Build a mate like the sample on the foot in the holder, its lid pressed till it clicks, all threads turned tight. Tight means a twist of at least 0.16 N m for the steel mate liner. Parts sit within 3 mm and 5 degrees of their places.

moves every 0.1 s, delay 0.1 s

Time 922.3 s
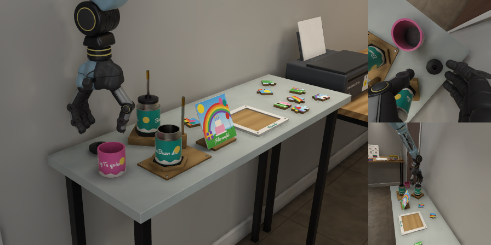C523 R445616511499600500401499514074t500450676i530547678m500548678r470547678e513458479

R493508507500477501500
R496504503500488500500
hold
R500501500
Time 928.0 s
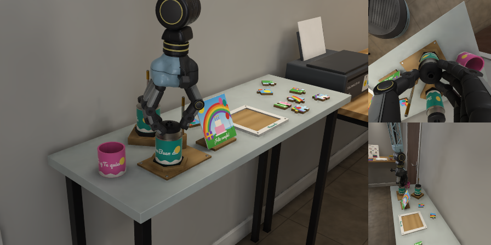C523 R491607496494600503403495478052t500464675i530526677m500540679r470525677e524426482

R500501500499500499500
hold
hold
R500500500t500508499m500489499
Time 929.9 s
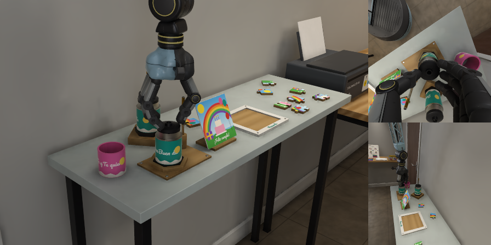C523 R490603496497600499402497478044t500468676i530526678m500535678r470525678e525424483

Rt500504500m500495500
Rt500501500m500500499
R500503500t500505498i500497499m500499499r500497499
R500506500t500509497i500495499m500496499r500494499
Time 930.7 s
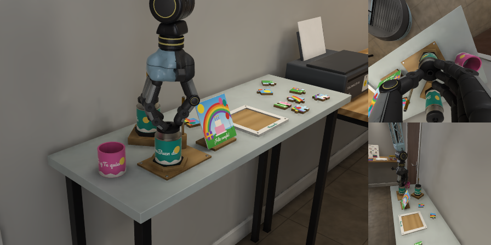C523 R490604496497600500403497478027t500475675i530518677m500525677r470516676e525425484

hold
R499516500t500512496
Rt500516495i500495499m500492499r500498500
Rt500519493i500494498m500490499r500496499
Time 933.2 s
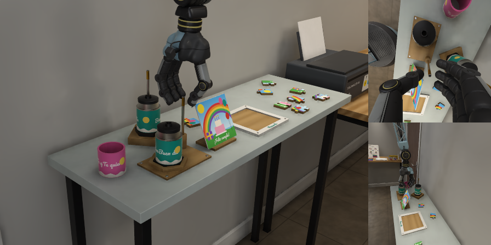C523 R499597518494600504415493552027t500474676i530524678m500524678r470523678e532419493

R500522499t500505500i500495500m500495500r500496500
R500515500t500506498i500496499m500497499r500497499
R500507501t500501500i500499500m500499500r500499500
R501503500t500501500i500499500m500499500r500499500
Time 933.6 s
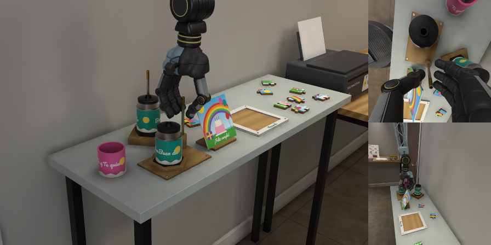C523 R499607518494600504415493552019t500478675i530520678m500520678r470520678e529427495

Rt500509498i500495499m500495499r500495499
Rt500500501i500499500m500499500r500499500
Rt500503499i500498499m500498499r500498499
R500500501t500497502i500501501m500501501r500501501
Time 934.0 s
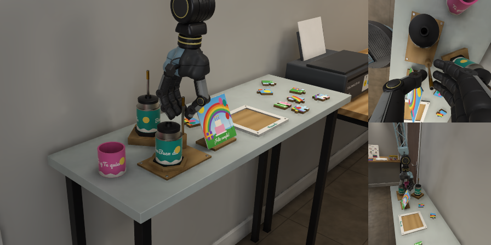C523 R499607518494600504415492552013t500481675i530518678m500518677r470518677e529427496

R499500501t500500501i500499501m500500501r500500501
Rt500503501i500496501m500497501r500497501
Rt500505500i500495500m500495500r500495500
Rt500505500i500494500m500494500r500494500
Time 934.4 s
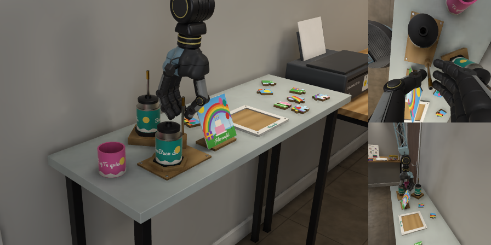C523 R499607518494600504415492552014t500481676i530517679m500518678r470518678e529427496

Rt500505500i500494500m500494500r500494500
Rt500505500i500494500m500495500r500494500
Rt500500499i500495500m500500499r500494500
Rt500503498i500499499m500497498r500499499
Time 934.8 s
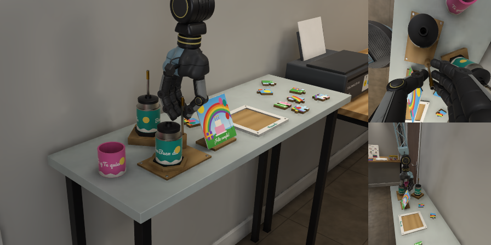C523 R499607518494600504415492552004t500486676i530510679m500513679r470511678e529427496

R500498500t500504498i500500499m500496498r500500499
R500488500i500500499
R500476500t500504499m500495499
R500464499
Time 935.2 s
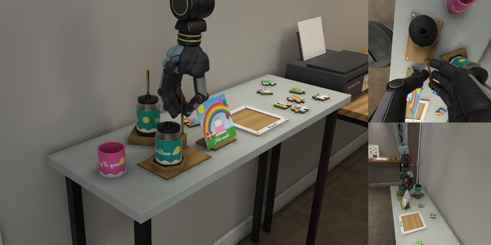C523 R499605518494600504415492552004t500486676i530508678m500514678r470509678e530426495

R499458497
R496458489
R493461479e504467466
R490463470
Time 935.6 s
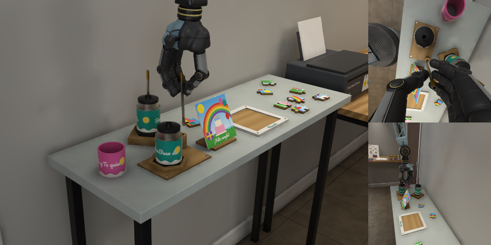C523 R498588515493600504415492552004t500486676i530508677m500514679r470509678e534412489

R488466466
R490473472
R493482481
R497491491
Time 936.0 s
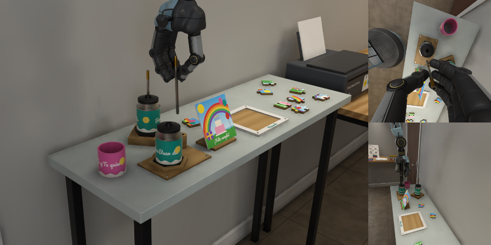C523 R494576503493600504415492552004t500486676i530508677m500514679r470509678e536401474

hold
hold
hold
R494502495
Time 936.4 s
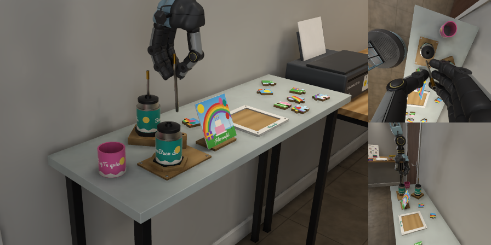C523 R494574502494600504415492552004t500486676i530508677m500514679r470509678e536399471

R489505489
R486507486
R488507488
R494507493
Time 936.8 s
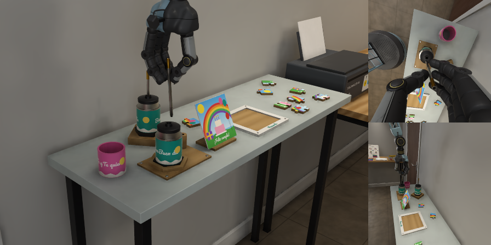C523 R490576497494600504415493552004t500486676i530508677m500514679r470509678e534401468

R498508497
R500508499
R500508500
R501508500
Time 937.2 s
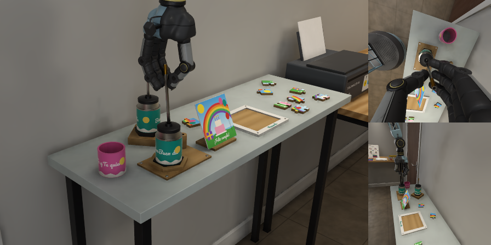C523 R489579496494600504415493552004t500486676i530508677m500514679r470509678e532404467

R501508500
hold
hold
hold
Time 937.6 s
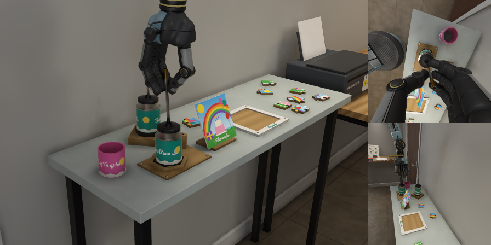C523 R489582496494600504415493552004t500486676i530508677m500514679r470509678e530406468

R501500500
R501502500
R501509499501500501500
R502518499502500503500
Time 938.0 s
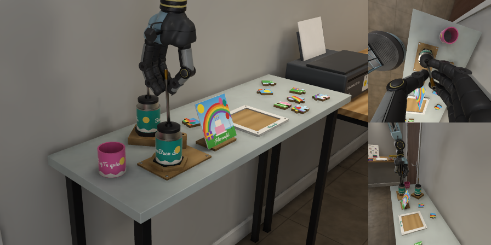C523 R489583496493600504415492552004t500486676i530508677m500514679r470509678e530406469

R504524498502500504500
R504526498502500504500
R504525499502500504500
R503523498502500503500
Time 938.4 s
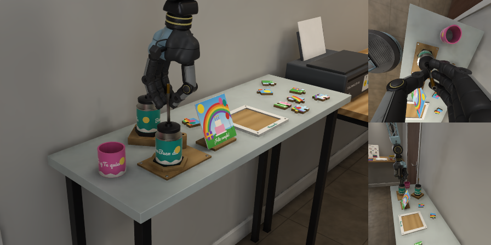C523 R490592495488599507415487551004t500486676i530508677m500514679r470509678e528412473

R502518499
R501512499501500501500
R500505500
hold
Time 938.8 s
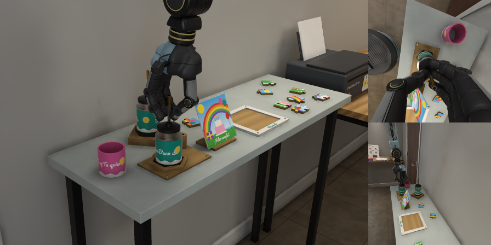C523 R491599495486599508416484551004t500486676i530508677m500514679r470509678e525418476

Rm500494498
hold
Rt500502499m500495498
R500501500t500501500m500498500
Rt500499500m500501500
Ri500501500r500501500
R500501500t500499500i500502500m500501500r500502500
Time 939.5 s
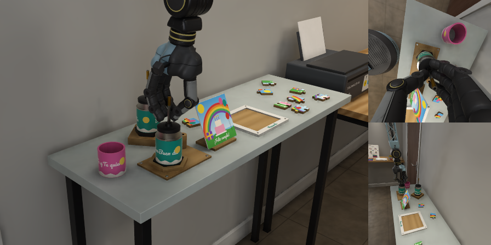C523 R491599495486599509416484551004t500486676i530508677m500514679r470509678e525418476

Rt500498500m500501500
Rt500496500i500504500m500503500r500504500
Rt500493500i500509500m500506499r500508500
R500498500t500499500i500503500m500499499r500503500
R501490500t500497500i500505501m500501499r500504501
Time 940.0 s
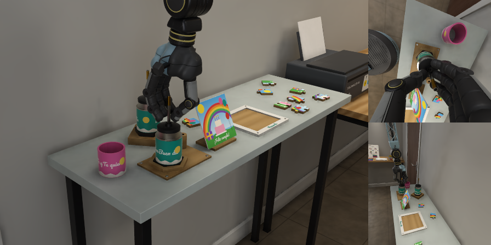C523 R491599495486599509416484551012t500482676i530513677m500518679r470513677e525419476

R501479500t500495500i500506501m500503500r500506501
R500467500t500491500i500510501m500508500r500509501
R500460500t500489500i500511500m500510500r500511500
R500457499499500499500t500488500i500512500m500511500r500511500
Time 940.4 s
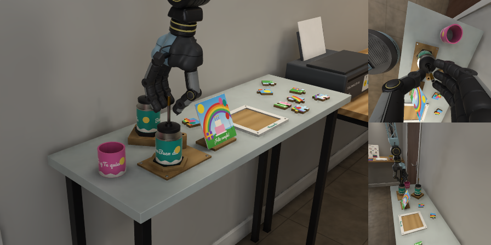C523 R491592495486599509416483551021t500477676i530520678m500521678r470520678e528412474

R503457499498500497500t500488500i500512500m500512500r500512500
R506458498496500494500t500488500i500512500m500512500r500512500
R509460497494500491500t500490500i500510500m500510500r500510500
R509468497494500491500m500506500
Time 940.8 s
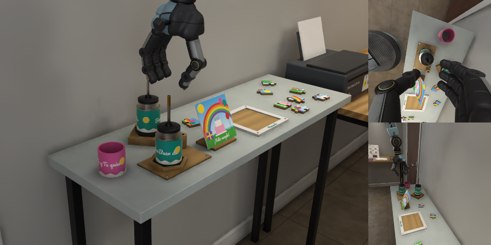C523 R492576495488599507415486551044t500465676i530533678m500533678r470532678e536398467

R506478498496500492500
R503489499498500495500
hold
hold
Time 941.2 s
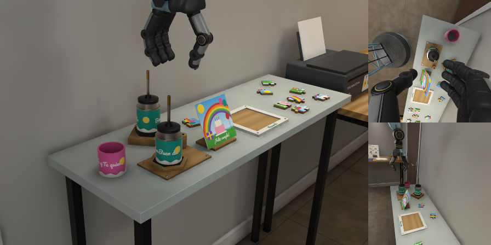C523 R495564493499600500415499552059t500458676i530540678m500540678r470540678e540392462

hold
hold
hold
hold
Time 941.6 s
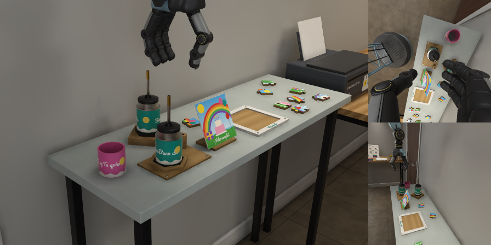C523 R495564494500600500415500552060t500458676i530540678m500541678r470540678e539393462

hold
hold
hold
hold
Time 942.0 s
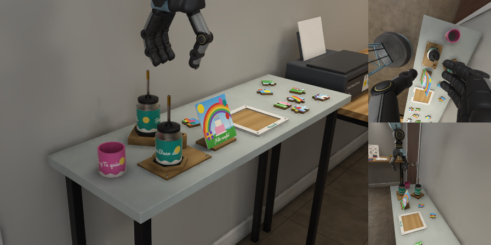C523 R495564494500600500415500552060t500458676i530540678m500541678r470540678e539393462

hold
hold
hold
hold
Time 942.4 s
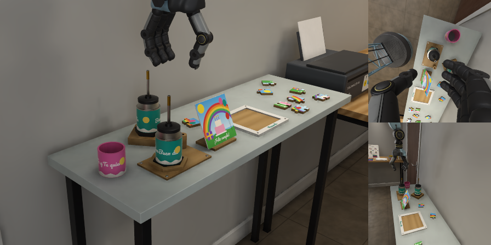C523 R495564494500600500415500552060t500458676i530540678m500541678r470540678e539393462

done
